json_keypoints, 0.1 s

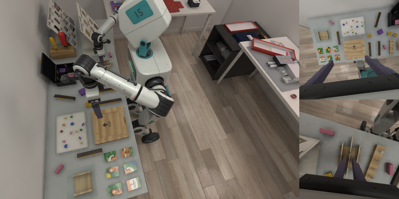R 322 -343 48, 0 1 -100, -11 99 1, 24. L 379 275 425, 0 0 -100, 0 -100 0, 128. Base. Camera 320 694 1121, -23 -47 -85, -95 29 10
{"right": {"points": [321.9, -344.2, 168.0, 324.2, -365.2, 47.9, 319.2, -321.7, 48.2]}, "left": {"points": [378.8, 275.3, 545.3, 378.6, 201.3, 425.2, 378.9, 349.3, 425.3]}, "base": [0.0, 0.0, 0.000]}

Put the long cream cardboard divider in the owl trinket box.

{"right": {"points": [321.3, -344.7, 150.3, 323.9, -365.6, 30.2, 318.9, -322.2, 30.4]}, "left": {"points": [378.7, 275.3, 545.3, 378.5, 201.4, 425.3, 378.8, 349.4, 425.3]}, "base": [-0.2, 0.0, 0.000]}
